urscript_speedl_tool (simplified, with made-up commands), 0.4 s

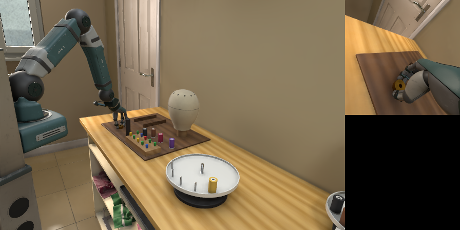R -284 485 1239, 0 100 0, 46 0 89, 28, tips 16 24 124, 24 66 126, 7 67 125. Camera 1308, 1 32 95, 100 -3 0

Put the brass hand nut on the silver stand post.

speedl(in_tool([-0.057, -0.003, -0.098, -0.01, 0.00, 0.12]), a=5)
rq_move(223)
set_thumb([-0.004, -0.015, 0.005])
set_index([0.002, 0.006, 0.003])
set_middle([-0.001, 0.003, 0.002])
